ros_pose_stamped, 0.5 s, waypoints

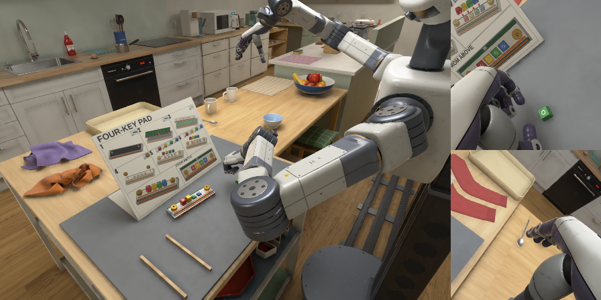R 616 -108 402, 0 0 -100, 100 0 0, 96, tips 15 -12 123, 21 106 124, 4 106 125, -13 107 122, -28 104 102. L 493 188 49, 0 0 -100, -100 10 0, 16, tips 17 -25 106, 17 -69 108, 6 -44 74, -10 -40 66, -21 -39 60. Base. Camera 99 828 633, 49 -70 -53, -83 -56 -3
right_pose: {position: {x: 0.6155, y: -0.1082, z: 0.4017}, orientation: {x: 0.707, y: 0.707, z: 0.000, w: 0.000}}
right_gripper: {position: 0.0960}
right_thumb: {thumb_x: 0.0150, thumb_y: -0.0120, thumb_z: 0.1231}
right_index: {index_x: 0.0211, index_y: 0.1056, index_z: 0.1242}
right_middle: {middle_x: 0.0039, middle_y: 0.1063, middle_z: 0.1253}
right_ring: {ring_x: -0.0125, ring_y: 0.1067, ring_z: 0.1216}
right_little: {little_x: -0.0282, little_y: 0.1044, little_z: 0.1022}
left_pose: {position: {x: 0.4930, y: 0.1882, z: 0.0486}, orientation: {x: -0.672, y: 0.740, z: 0.001, w: 0.003}}
left_gripper: {position: 0.0161}
left_thumb: {thumb_x: 0.0173, thumb_y: -0.0252, thumb_z: 0.1063}
left_index: {index_x: 0.0171, index_y: -0.0689, index_z: 0.1076}
left_middle: {middle_x: 0.0059, middle_y: -0.0437, middle_z: 0.0743}
left_ring: {ring_x: -0.0096, ring_y: -0.0400, ring_z: 0.0660}
left_little: {little_x: -0.0214, little_y: -0.0387, little_z: 0.0596}
base: {forward: 0.0000, left: 0.0000, turn_left: 0.000}

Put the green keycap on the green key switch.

right_pose: {position: {x: 0.6155, y: -0.1079, z: 0.4016}, orientation: {x: 0.707, y: 0.707, z: 0.000, w: 0.000}}
left_pose: {position: {x: 0.4901, y: 0.1816, z: 0.0325}, orientation: {x: -0.673, y: 0.740, z: 0.000, w: -0.002}}
left_gripper: {position: 0.0164}
left_thumb: {thumb_x: 0.0173, thumb_y: -0.0248, thumb_z: 0.1063}
left_index: {index_x: 0.0172, index_y: -0.0692, index_z: 0.1083}
left_middle: {middle_x: 0.0058, middle_y: -0.0439, middle_z: 0.0737}
left_little: {little_x: -0.0212, little_y: -0.0387, little_z: 0.0596}
